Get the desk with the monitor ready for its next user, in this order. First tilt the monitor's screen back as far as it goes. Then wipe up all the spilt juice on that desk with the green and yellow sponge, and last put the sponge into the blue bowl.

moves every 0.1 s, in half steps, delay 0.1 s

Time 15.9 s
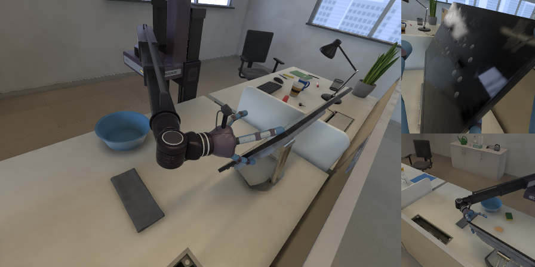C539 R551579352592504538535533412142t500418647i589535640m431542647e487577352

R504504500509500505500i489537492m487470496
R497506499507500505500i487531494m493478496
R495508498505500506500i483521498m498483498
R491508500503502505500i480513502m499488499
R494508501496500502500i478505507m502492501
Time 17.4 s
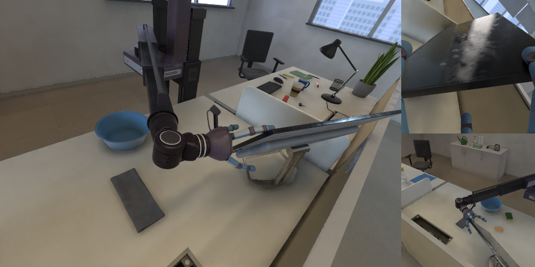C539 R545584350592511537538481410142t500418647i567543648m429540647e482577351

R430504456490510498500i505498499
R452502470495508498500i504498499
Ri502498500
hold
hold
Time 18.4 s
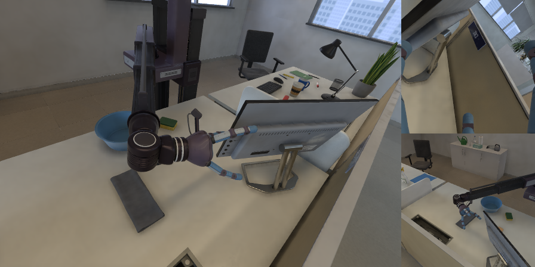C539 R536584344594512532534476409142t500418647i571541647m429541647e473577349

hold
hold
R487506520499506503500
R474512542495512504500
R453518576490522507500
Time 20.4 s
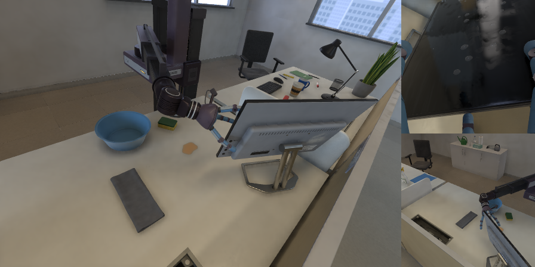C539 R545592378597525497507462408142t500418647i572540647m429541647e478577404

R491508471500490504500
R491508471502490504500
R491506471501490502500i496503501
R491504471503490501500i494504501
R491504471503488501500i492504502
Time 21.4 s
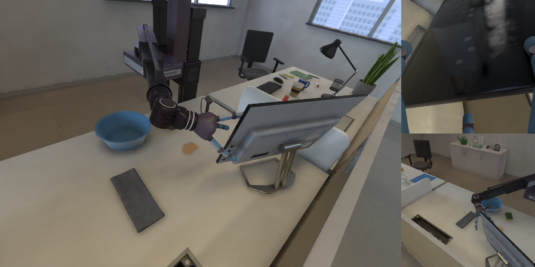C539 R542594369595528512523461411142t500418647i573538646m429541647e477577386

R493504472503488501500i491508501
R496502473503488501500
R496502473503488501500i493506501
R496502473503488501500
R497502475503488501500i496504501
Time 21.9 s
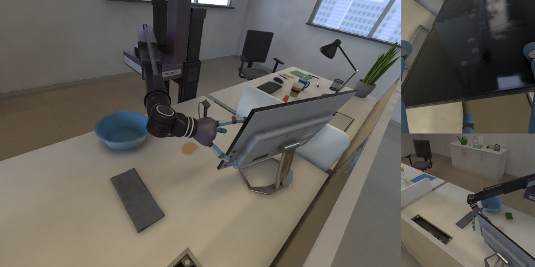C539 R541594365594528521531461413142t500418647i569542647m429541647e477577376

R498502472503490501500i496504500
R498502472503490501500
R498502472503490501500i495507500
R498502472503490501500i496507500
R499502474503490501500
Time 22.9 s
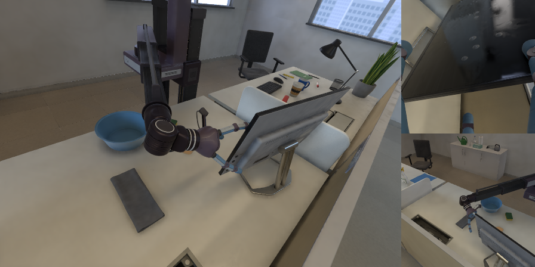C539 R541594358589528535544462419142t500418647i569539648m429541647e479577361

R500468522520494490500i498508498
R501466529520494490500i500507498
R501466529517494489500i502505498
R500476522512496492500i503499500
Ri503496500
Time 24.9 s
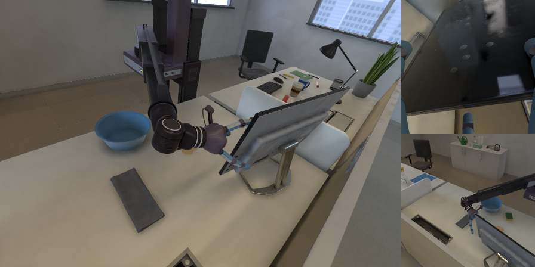C539 R546592359591525534541460418142t500418647i575538646m429541647e483577363

R490508465500492504500i496503501
R489506468502492504500i495503501
R492498479509494500500i493505502
R495486498514496498500i493505502
R499476516520498495500i493505501
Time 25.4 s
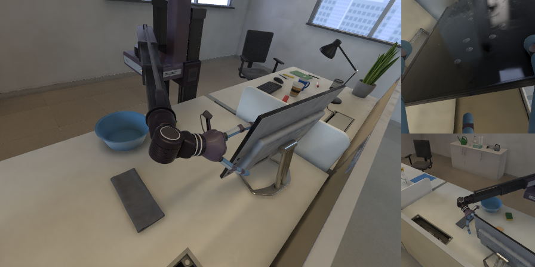C539 R544592355589525539546461420142t500418647i573537647m429541647e483577355

R501470524523498493500i494507500
R501466529523498493500i496508499
R501466529523498493500i499507499
R501466529522498491500
R500470527521498492500i503500500
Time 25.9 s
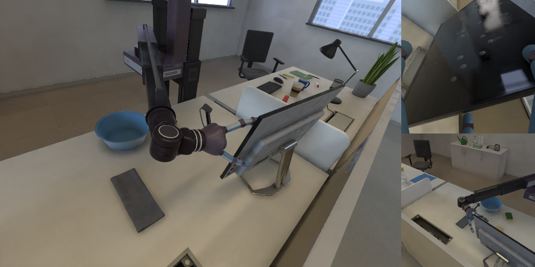C539 R544586360589515543546471416142t500418647i567545647m429541647e483577358

R501478520i504497500
Ri503496500
R500494504504498498500
hold
hold
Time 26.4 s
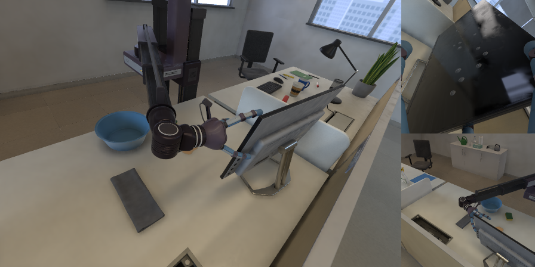C539 R544583363589510545546476415142t500418647i570541647m429541647e483577359

hold
R500498500508502503500
R501496502516502506500
R499494503525502510500
R499492503530502512500
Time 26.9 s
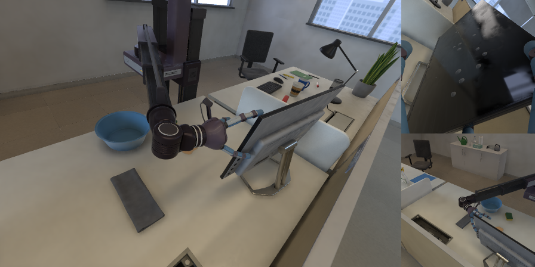C539 R544583363589510545546482413142t500418647i571541647m429542647e483577359

R500492504533502513500
R500492504533504513500
R501492506533502513500m500495501
R501492506533502513500m499490502
R502492504533502513500m499487503
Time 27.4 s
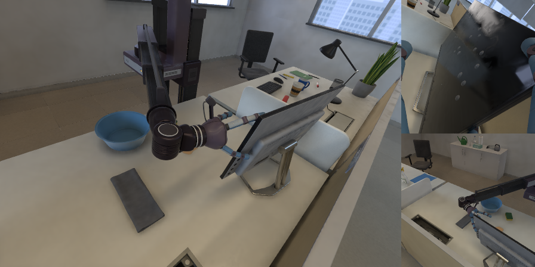C539 R544581362589507545545502411142t500418647i571533648m430552644e483577359

R504492503533504513500i500509498m499484503
R504494500534504515500i500514498m499482504
R506496499536504516500i501519497m500480504
R509496496537504517500i503524496m500478505
R513498494538504519500i504529495m500475506
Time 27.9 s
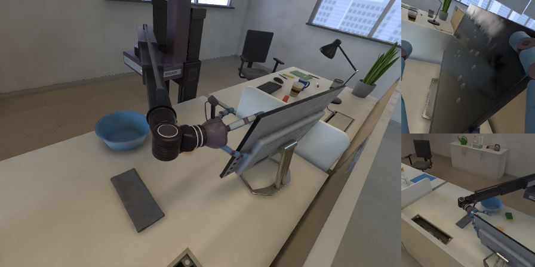C539 R545580361589505545544515412142t500418647i570521649m430555643e483577358

R514500491538502519500i505532493m500472506
R514500491540502518500i505535492m500469506
R513500494537504517500i505538491m499467506
Ri504539490m497466505
R508496503530504512500i503540489m494467503
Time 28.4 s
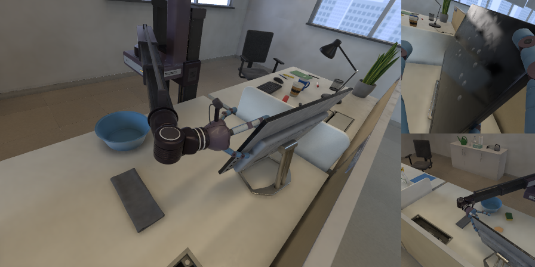C539 R546580359589506546543524413142t500418647i575523648m437550647e485577355

Ri503541488m492468502
Ri502540487m491469501
Ri502540487m491471500
R504498500i503540486m492473500
Ri502540486m491473499
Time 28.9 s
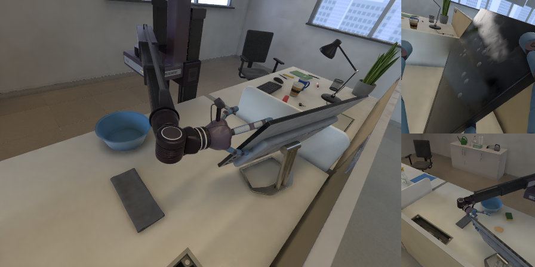C539 R547580360589505546543526414142t500418647i576533646m432542648e486577356

Ri501538486m491473499
R498500496i500533488
R496500495i496529489m496477499
Ri494523492m498477500
Ri491517495m500479500
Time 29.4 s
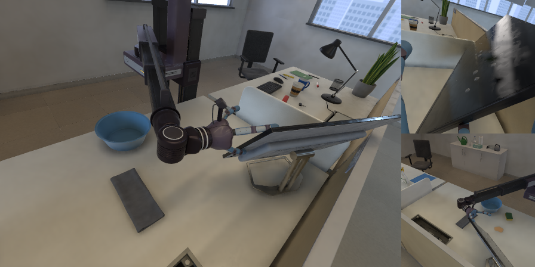C539 R548580360589505545542528414142t500418647i579557638m422535645e486577356

Ri489512499m502480501
Ri487510501m504481502
R496502500i486509502m505481503
Ri484507503m507482503
Ri483505504m508482504
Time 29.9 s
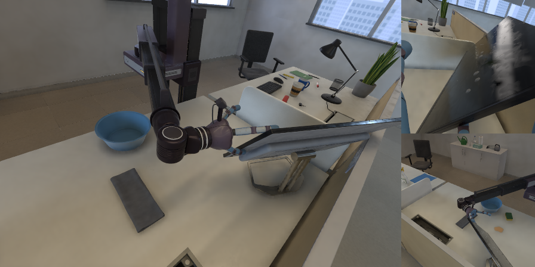C539 R548579360589504545542529414142t500418647i577555640m421536644e486577356

Ri482503505m510482505
Ri483503504m511483505
Ri485503504m512484505
Ri487504503m512485505
Ri489505502m513485505
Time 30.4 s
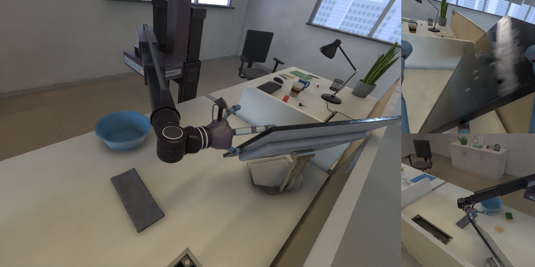C539 R548579360589504545542530414142t500418647i567544647m423536645e486577357

Ri490508500m514485505
R496502495i492509499m514485505
Ri494512498m515486505
Ri496515498m516486506
Ri498517497m516487506
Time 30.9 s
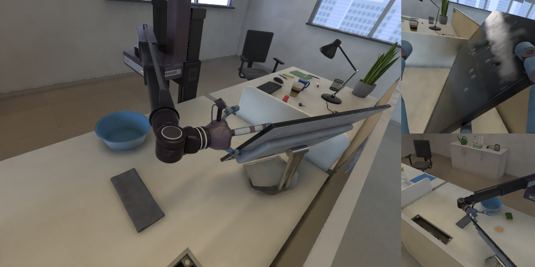C539 R547580360589506545542530414142t500418647i565535649m426540645e485577356

Ri499518496m516487506
R501496497512502503500i499519496m516486507
R501500497505506502500i499519495
R503504496497508499500i499519495m515485506
R505506497490512498500i499519495
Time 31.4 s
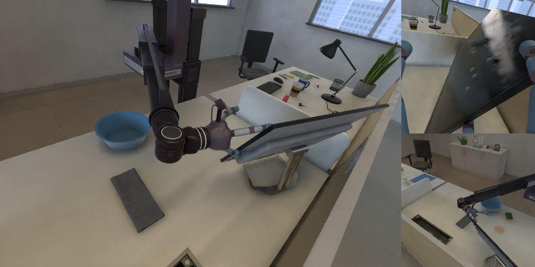C539 R547581360589507544540529413142t500418647i569539648m431540647e485577357

R505508497485512496500i499518495
R505508497483514497500i499517495m510489504
R505508497483512497500i500516495m507492503
R504508498483512497500i500514496m504495502
R504506503486510498500i500513496m502496501
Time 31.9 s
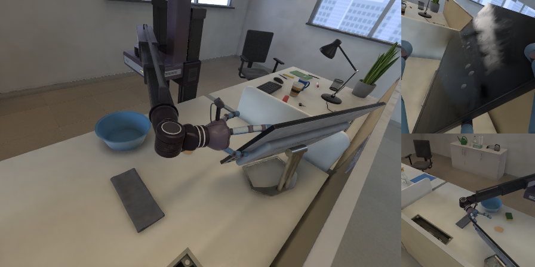C539 R548583360592510537535514407142t500418647i568543647m435536649e484577361

R503504507488510497500i502513496m502495502
R503504512490508498500i503513495m503494502
R502504514491508500500i504512495m504492503
R502504514489508501500i503511495m505492503
R502504517488508499500i503507497m505492503
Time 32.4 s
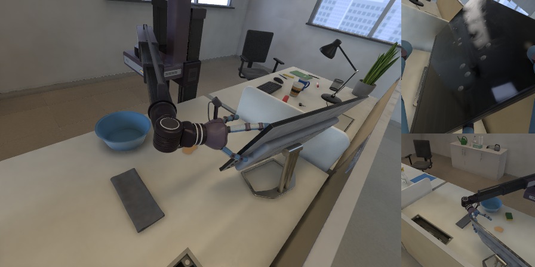C539 R548585360594512530530502405142t500418647i570550645m430541647e483577366

R502504517488508499500i502503498
R500502518488506499500i501499500
R500502518488506499500i499492503m504492502
R498500519490504498500i499490503m503491502
R500500518490504498500i500490503
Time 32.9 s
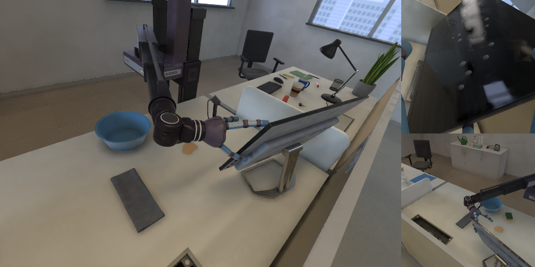C539 R547586362596514525526493404142t500418647i571547645m431539647e482577372

R499500516490504498500m502494502
R499500516490504498500i500497501m502494502
R499500516490504498500m502494502
R499500516490504498500
R499500516488504499500
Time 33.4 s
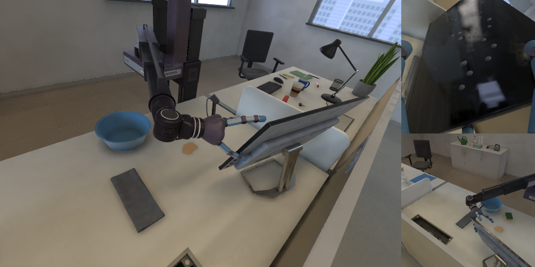C539 R547586364597515521523485404142t500418647i571541647m429541647e481577376

R497500517488504499500
R497498517488504499500
R496498515490504498500
R499498512m505495502
hold
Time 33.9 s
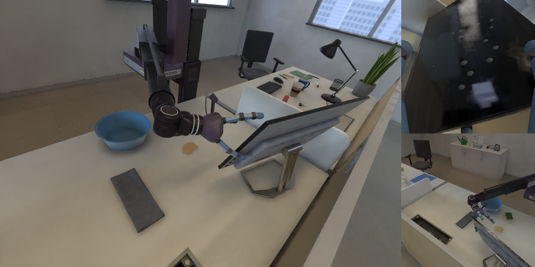C539 R547587366597516517520478405142t500418647i571541647m427539646e480577380

Rm506496502
Rm506497503
hold
Rm507497503
R503500501m508497503
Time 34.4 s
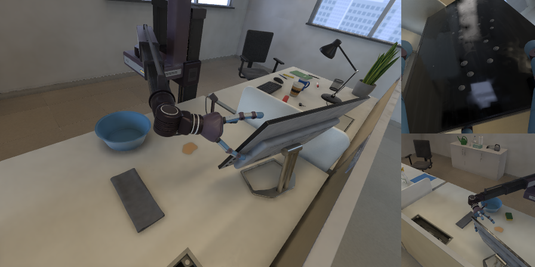C539 R547587366597516517520477405142t500418647i571541647m427540646e480577380

R515504490496500502500
R527508478493502503500
R534512470489502505500
R531516467490502507500m503499502
R521516470m497502499
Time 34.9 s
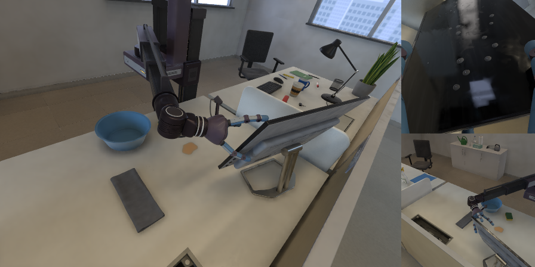C539 R551588362597519515520474406142t500418647i571541647m434537649e484577377

R511514472496500506500m495503498
R505512473496498506500
R500512473498496505500
R499510471498496505500m499501499
R500510469500496504500
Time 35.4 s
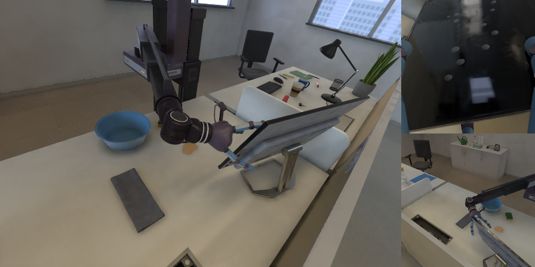C539 R553590358596522517523472407142t500418647i576537646m430540647e486577371

R500508467500496504500i495503501
R501508466500496504500
R501508466i492506502
R501508470502496504500i490506502
Ri490506502
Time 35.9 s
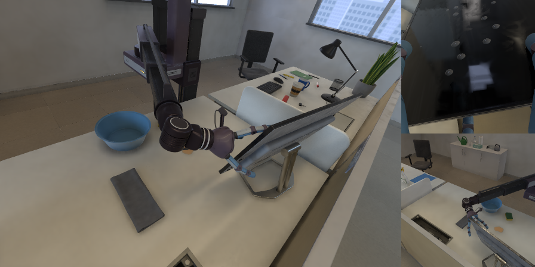C539 R553592352595524519526470408142t500418647i577537645m429541646e487577364

Ri489506502
R499504494i490507502
R500502496i490507502
Ri490507502
hold
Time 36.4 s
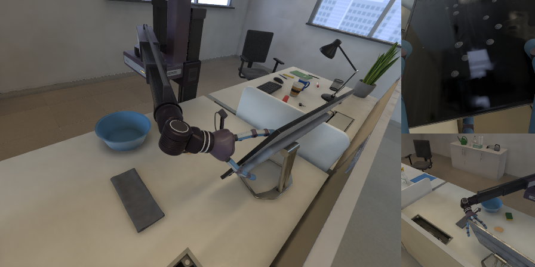C539 R553592351595525521528470409142t500418647i572540646m429541646e487577363

R500502496503502501500
R499500498i491507502
R498498501504502498500
R495494503
R490492503505502496500
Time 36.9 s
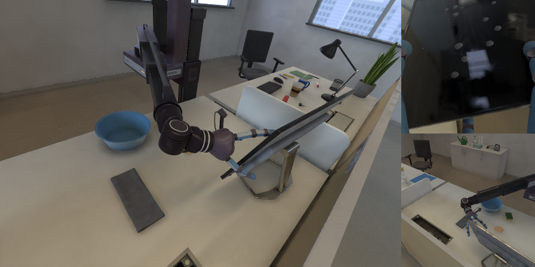C539 R552591352595523520527470409142t500418647i568542648m429541646e487577363

R482492500i494505500
R470490497505502496500i496504499
R456488492504500494500i498504499
R454486493504500494500i500503499
R466490494i507496499
